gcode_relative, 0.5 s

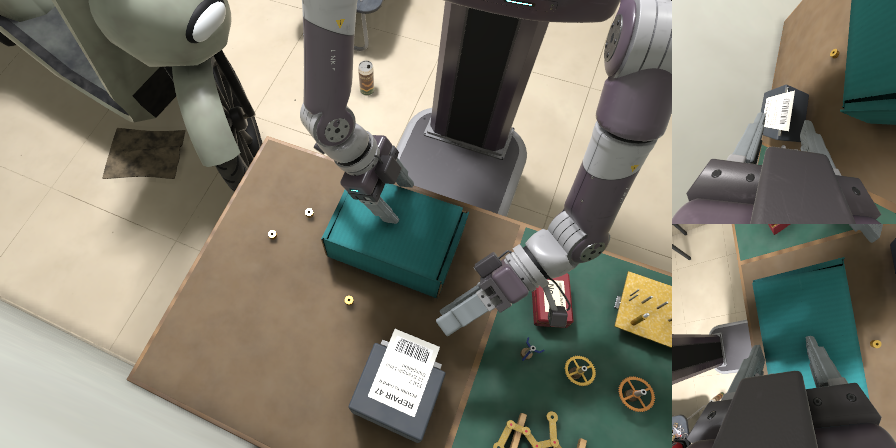R 487 -10 113, -6 46 -89, 100 0 -6, 61. L 650 142 113, 71 -56 -41, -51 -1 -86, 52. Base. Camera 879 135 926, -35 -25 -91, -41 91 -9

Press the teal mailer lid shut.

T1 G91 G1 X0.6 Y-0.7 Z-0.6 A0.0 B3.2 C0.1 S64.0
T2 G91 G1 X0.4 Y0.0 Z-0.3
